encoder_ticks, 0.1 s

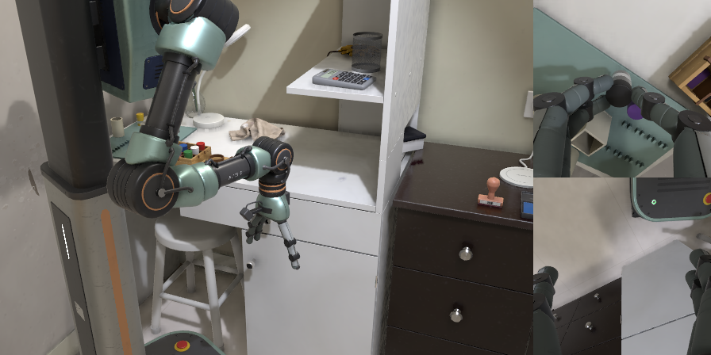R joints -40 9 128 7 -88 -85, 204 -260 763, 0 0 -100, 0 100 0, 126, tips 0 -75 146, 12 74 147, -12 74 147. L joints -7 51 100 48 -87 69, 401 476 838, 4 4 -100, -48 -87 -6, 17, tips 0 17 145, 12 -17 147, -12 -19 147. Torso joints 749. Base. Camera -497 -1093 1462, 57 70 -43, 77 -64 -2
1595,2147,3509,2124,1044,1085,126,0,-75,146,12,74,147,-12,74,147,1968,2627,3189,2590,1054,2835,17,0,17,145,12,-17,147,-12,-19,147,749,0,0,2048

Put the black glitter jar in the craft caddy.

1594,2147,3509,2124,1044,1086,126,0,-75,146,12,74,147,-12,74,147,1894,2655,3326,2608,1041,2985,3,0,6,141,12,-9,144,-12,-9,144,749,0,0,2048
